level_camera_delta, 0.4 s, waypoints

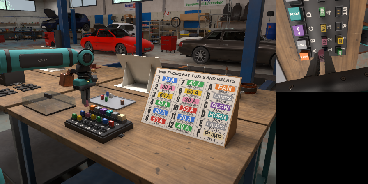R -264 362 1069, -1 100 1, -51 1 -86, 13. Base. Camera 483, 0 28 96, 100 1 0

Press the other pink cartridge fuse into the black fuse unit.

R511530415499516500487 B500500500
